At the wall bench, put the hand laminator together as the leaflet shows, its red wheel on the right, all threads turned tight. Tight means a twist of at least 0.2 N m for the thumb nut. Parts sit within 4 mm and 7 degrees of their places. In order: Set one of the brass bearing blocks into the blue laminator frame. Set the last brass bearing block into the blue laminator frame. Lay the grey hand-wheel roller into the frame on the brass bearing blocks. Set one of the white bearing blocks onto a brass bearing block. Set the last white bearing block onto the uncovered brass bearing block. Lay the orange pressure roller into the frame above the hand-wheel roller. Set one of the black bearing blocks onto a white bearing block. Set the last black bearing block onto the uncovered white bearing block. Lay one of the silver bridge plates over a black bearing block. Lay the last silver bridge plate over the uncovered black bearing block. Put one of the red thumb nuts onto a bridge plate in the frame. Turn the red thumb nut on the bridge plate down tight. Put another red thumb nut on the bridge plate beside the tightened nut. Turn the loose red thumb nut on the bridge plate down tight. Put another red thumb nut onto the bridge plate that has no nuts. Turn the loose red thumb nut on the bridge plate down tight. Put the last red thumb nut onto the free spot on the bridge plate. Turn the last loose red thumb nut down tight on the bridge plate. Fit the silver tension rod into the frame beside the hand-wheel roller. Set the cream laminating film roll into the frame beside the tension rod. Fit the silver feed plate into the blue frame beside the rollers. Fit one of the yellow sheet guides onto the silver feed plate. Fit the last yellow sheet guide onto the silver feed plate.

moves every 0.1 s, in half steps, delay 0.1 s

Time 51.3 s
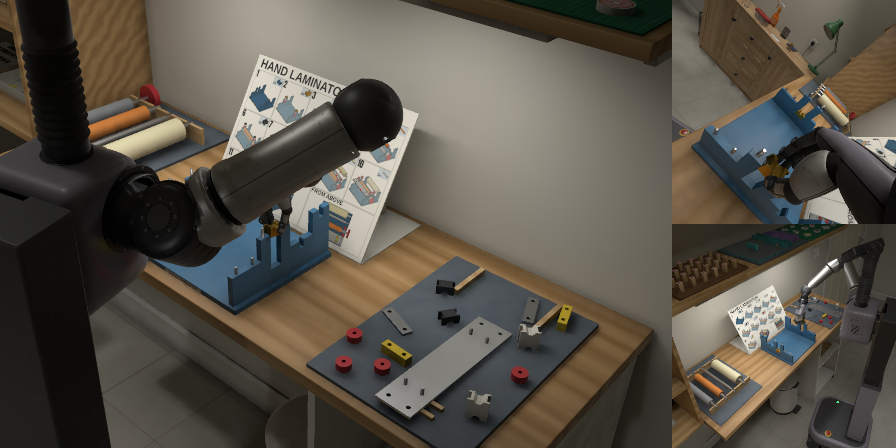C533 R476702555498599488423506564016t513524604i517553605m503553605r489568602e510617487

R496506496517500491500
R496508496510500495500
hold
hold
hold
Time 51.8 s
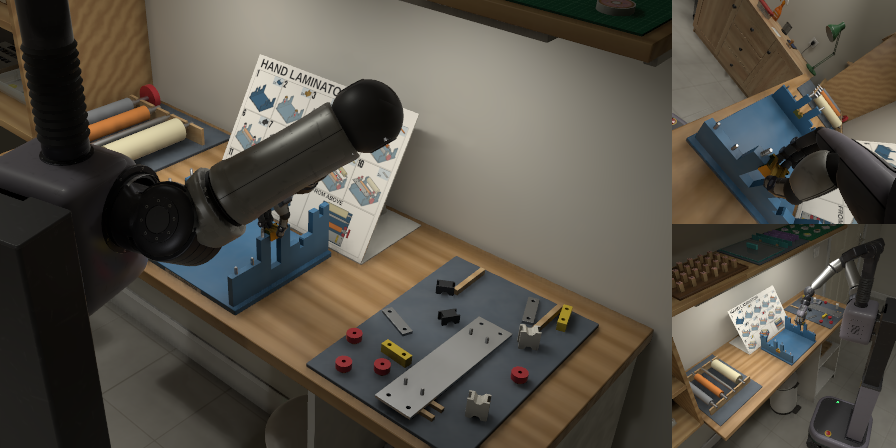C533 R476704554502600497423503564016t512524604i517553605m503553605r489568602e510616485

hold
R496518500500500498500
R496538502498500496500
R496558502496500494500
R496566502491500491500
R494566502489500487500
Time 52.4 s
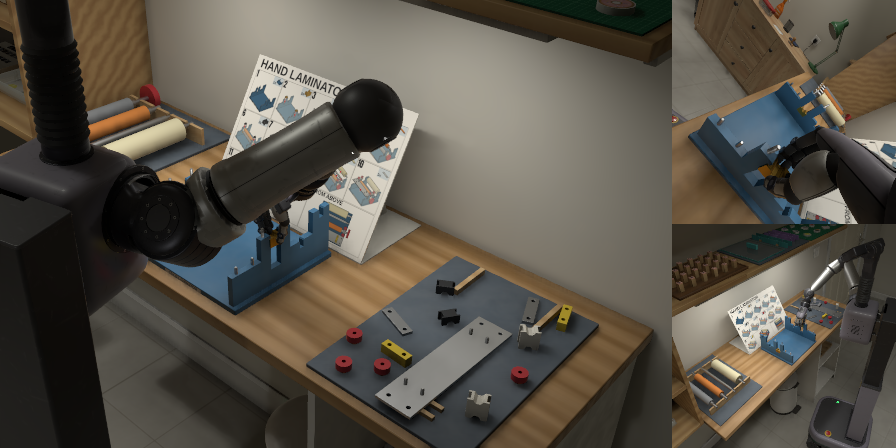C533 R476708554503600496424505564016t512524604i517553605m503553605r489568602e510617488

R494560500487500485500
R494540500491500487500
R496522500
hold
hold
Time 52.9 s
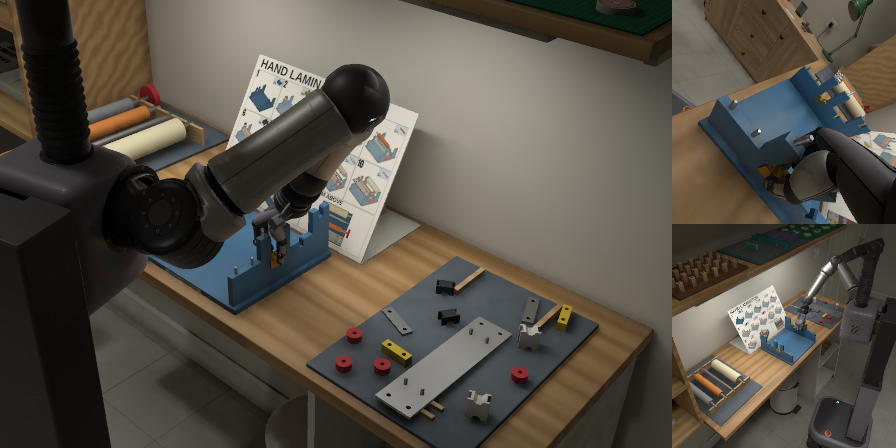C533 R476719554511599490424515564016t512524604i517552605m503552605r489568602e507617500

R498500500
hold
Rt500507499i500496499
Rt500502500i500499500m500499500
Rt500499500i500501500m500501500r500501500
Rt500498500i500502500m500502500r500503500
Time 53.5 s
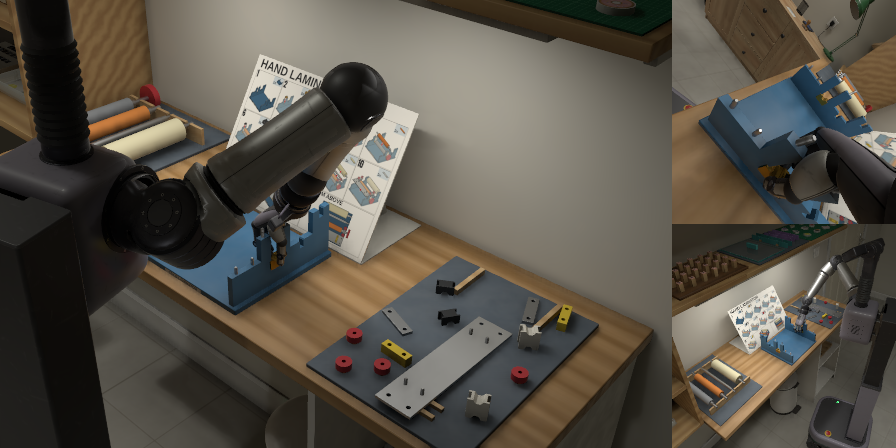C533 R476719554512599490424516564017t512523605i517553605m503552605r489568602e506617500

Rt500497500i500503500m500504500r500504500
Rt500496500i500504500m500505500r500505500
Rt500496500i500506500m500506500r500502500
Rt500498500r500499500
Rr500496500
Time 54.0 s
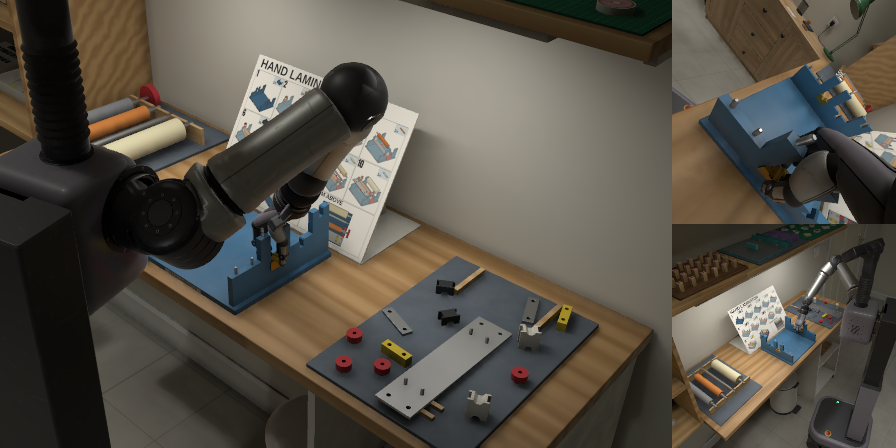C533 R476719554512599490424516564027t512519605i517558605m503559605r489573602e506617500

Rr500494500
Rr500493500
Rr500493500
Rr500494500
hold
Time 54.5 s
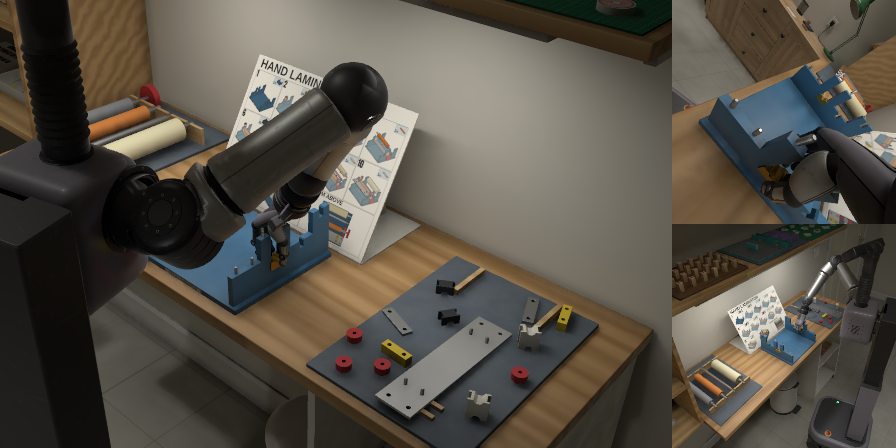C533 R476719554512599490424516564029t512518605i517560605m503560605r489564602e506617500

hold
hold
R498480500500500502500
R498458500502500502500
R498422500504500504500
R498394498506500506500
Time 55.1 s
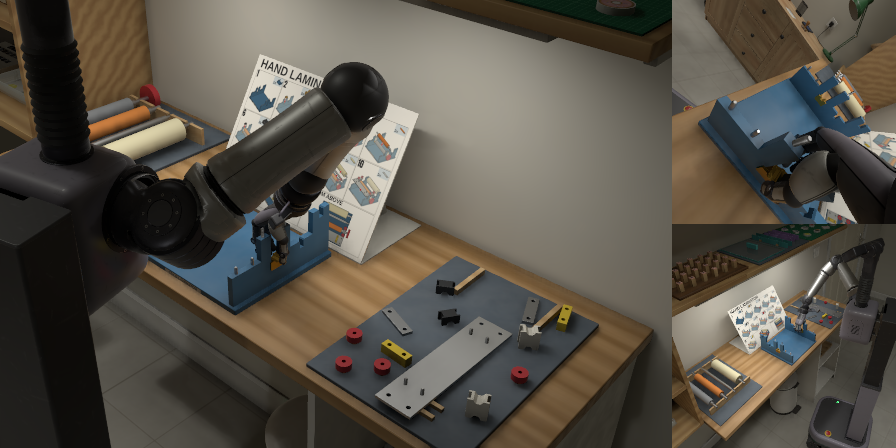C533 R476717554511599490424515564029t512518605i517560605m503560605r489561602e507616499

R498370498507500508500
R498360498507500510500
R498354498507500510500
R498354498509500509500
R500356500509500509500
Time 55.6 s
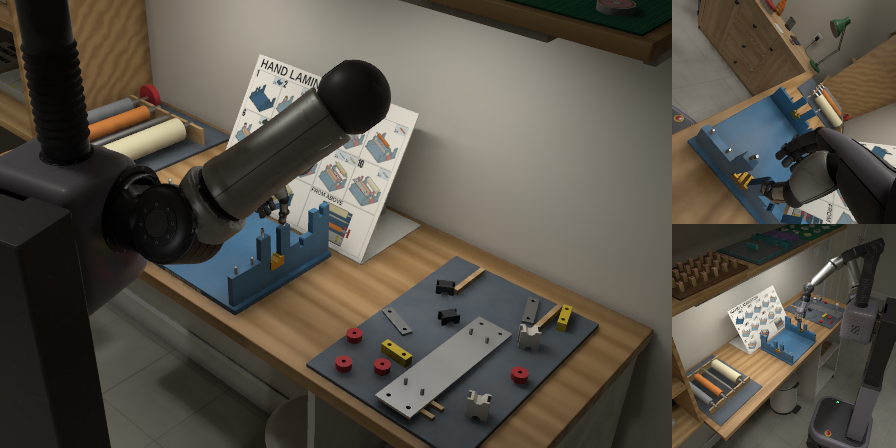C533 R476694554506600494424508564029t512518605i517560605m503560605r489561602e506609483

R500362500509500509500
R498386500
R498414498504500506500e502504468
R498448500e507508481
R498472500
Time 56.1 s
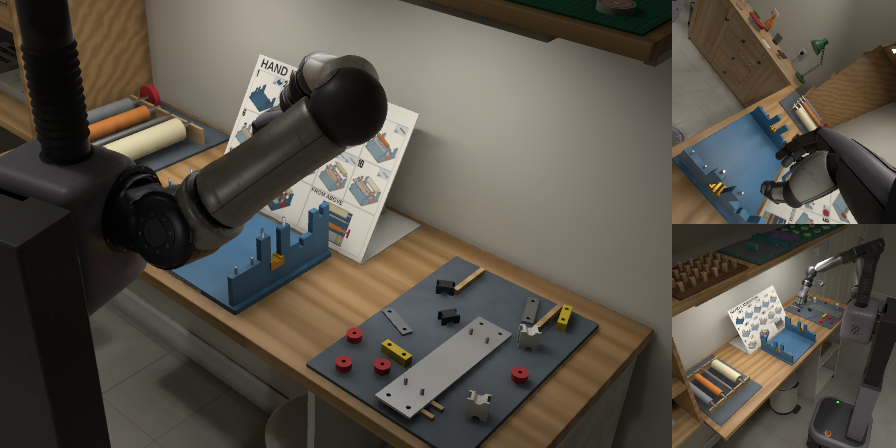C533 R476669554501600500424501564029t512518605i517560605m503560605r489561602e504607471

hold
hold
hold
hold
R500502502
R504506506498506498500
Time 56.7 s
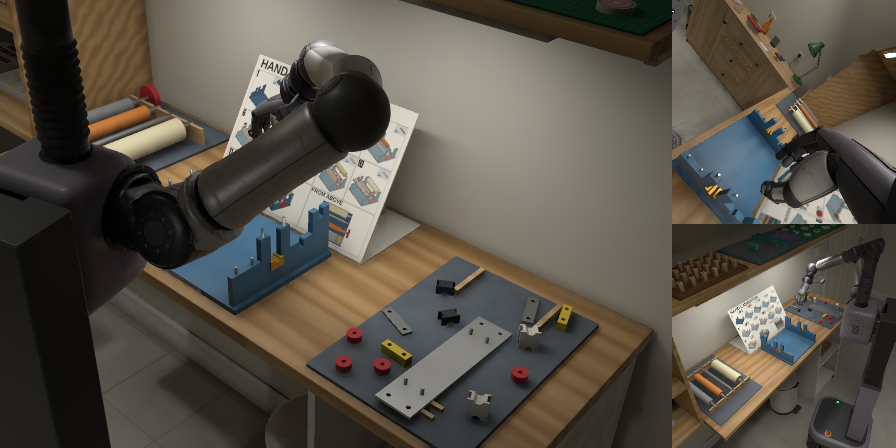C533 R476666554500600500424500565029t512518605i517560605m503560605r489561602e505608470

R517516515497516492500
R532526526497528486500e487484515
R549536534498542480500e482478521
R568544543502554474500e476472528
R584546550508562471500e467464535
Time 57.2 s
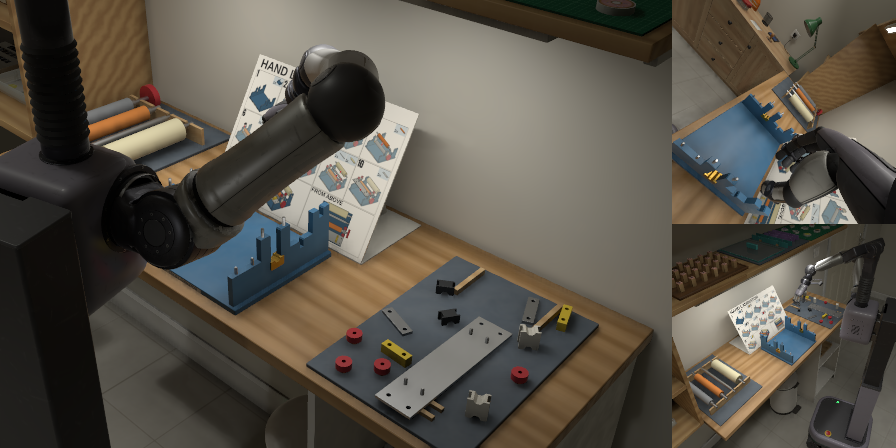C533 R481670558507600498435506576029t512518605i517560605m503560605r489561602e503606472

R597542555516566469500e457458541
R603534556524566468500e450454548
R603522556532560471500e440452553
R596508553538550477500e434454555
R580498546541536485500e426456558
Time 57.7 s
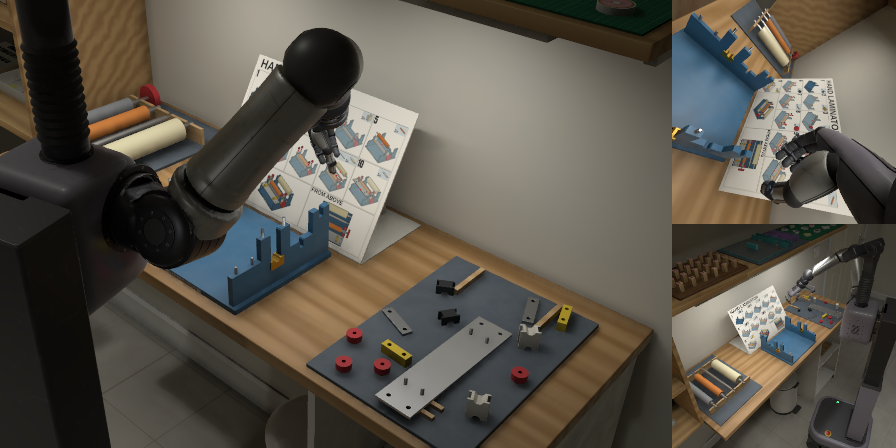C533 R501677568526596503474505596029t512518605i517560605m503560605r489561602e496598480

R559490536540522493500e420458560
R536486521532510504500e416462561
R516488505521500512500e416468561
R501492488508496523500e416476557
R490496471496494528500e422484552
